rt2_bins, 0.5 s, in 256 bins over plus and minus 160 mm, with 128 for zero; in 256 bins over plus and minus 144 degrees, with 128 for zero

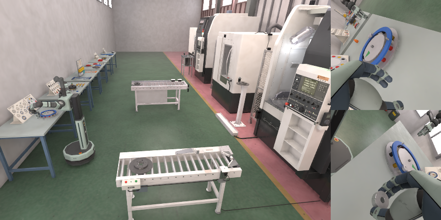R 335 -483 946, 0 0 -100, 12 99 0, 23, tips 13 22 104, 20 58 106, 5 57 105, -8 35 48. L 427 186 970, 0 0 -100, -1 100 0, 35, tips 12 -16 104, 20 -63 105, 5 -63 105, -8 -34 55. Base. Camera -1189 3054 2307, -12 -91 -41, -99 12 1

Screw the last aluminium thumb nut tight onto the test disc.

0 136 240 128 128 128 158 230 127 128 128 128 128 128 128 128 128 127 129 127 128 128 128 128 128 128 145 128 128 128 128 128 128 128 128 128 128 128 128 128 128 128
